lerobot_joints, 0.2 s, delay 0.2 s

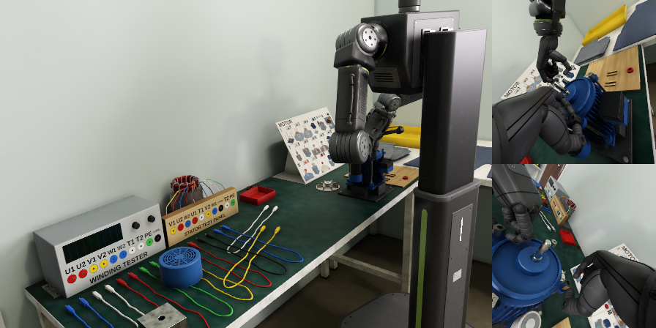R joints 31 58 -81 129 19 -38 29, 316 -88 185, 6 9 -99, 54 83 11, 10, tips 14 23 91, 15 56 92, 5 36 62, -8 34 55, -18 33 50. L joints -18 27 -65 131 -33 -66 41, 200 -10 168, 9 -5 -99, -87 49 -10, 10, tips 14 -24 90, 14 -55 92, 5 -37 62, -8 -34 56, -18 -33 50. Torso joints 870. Base. Camera -779 1151 627, 81 -50 -29, -55 -83 -8
{"right_j1.pos": 30.8, "right_j2.pos": 58.2, "right_j3.pos": -81.1, "right_j4.pos": 129.5, "right_j5.pos": 19.2, "right_j6.pos": -37.9, "right_j7.pos": 29.0, "right_grip.pos": 13, "right_thumb_x.pos": 14.5, "right_thumb_y.pos": 23.1, "right_thumb_z.pos": 90.8, "right_index_x.pos": 14.9, "right_index_y.pos": 55.5, "right_index_z.pos": 91.7, "right_middle_x.pos": 5.5, "right_middle_y.pos": 36.4, "right_middle_z.pos": 62.1, "right_ring_x.pos": -8.2, "right_ring_y.pos": 33.9, "right_ring_z.pos": 55.3, "right_little_x.pos": -18.0, "right_little_y.pos": 33.0, "right_little_z.pos": 49.8, "left_j1.pos": -18.2, "left_j2.pos": 27.1, "left_j3.pos": -64.9, "left_j4.pos": 131.1, "left_j5.pos": -33.0, "left_j6.pos": -65.5, "left_j7.pos": 41.4, "left_grip.pos": 12, "left_thumb_x.pos": 14.0, "left_thumb_y.pos": -23.5, "left_thumb_z.pos": 90.2, "left_index_x.pos": 14.4, "left_index_y.pos": -55.2, "left_index_z.pos": 91.8, "left_middle_x.pos": 5.3, "left_middle_y.pos": -36.9, "left_middle_z.pos": 61.9, "left_ring_x.pos": -8.3, "left_ring_y.pos": -34.0, "left_ring_z.pos": 55.5, "left_little_x.pos": -17.6, "left_little_y.pos": -32.7, "left_little_z.pos": 50.0, "t1.pos": 870.3, "forward.pos": 0.0, "left.pos": 0.0, "turn_left.pos": 0.0}

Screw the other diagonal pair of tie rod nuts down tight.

{"right_j1.pos": 53.3, "right_j2.pos": 57.8, "right_j3.pos": -100.0, "right_j4.pos": 123.7, "right_j5.pos": 50.8, "right_j6.pos": -26.4, "right_j7.pos": -2.8, "right_grip.pos": 13, "right_thumb_x.pos": 14.4, "right_thumb_y.pos": 22.9, "right_thumb_z.pos": 90.8, "right_index_x.pos": 14.5, "right_index_y.pos": 55.9, "right_index_z.pos": 91.6, "right_middle_x.pos": 5.5, "right_middle_y.pos": 36.2, "right_middle_z.pos": 61.4, "right_ring_x.pos": -8.3, "right_ring_y.pos": 34.0, "right_ring_z.pos": 54.9, "right_little_x.pos": -17.6, "right_little_y.pos": 33.1, "right_little_z.pos": 49.0, "left_j1.pos": -18.2, "left_j2.pos": 27.1, "left_j3.pos": -64.9, "left_j4.pos": 131.1, "left_j5.pos": -33.0, "left_j6.pos": -65.6, "left_j7.pos": 41.4, "left_grip.pos": 13, "left_thumb_x.pos": 14.1, "left_thumb_y.pos": -23.6, "left_thumb_z.pos": 90.2, "left_index_x.pos": 13.8, "left_index_y.pos": -55.1, "left_index_z.pos": 91.7, "left_middle_x.pos": 5.2, "left_middle_y.pos": -37.0, "left_middle_z.pos": 61.4, "left_ring_x.pos": -8.4, "left_ring_y.pos": -34.2, "left_ring_z.pos": 55.5, "left_little_x.pos": -17.4, "left_little_y.pos": -32.6, "left_little_z.pos": 50.0, "t1.pos": 870.1, "forward.pos": 0.1, "left.pos": -0.2, "turn_left.pos": 0.0}
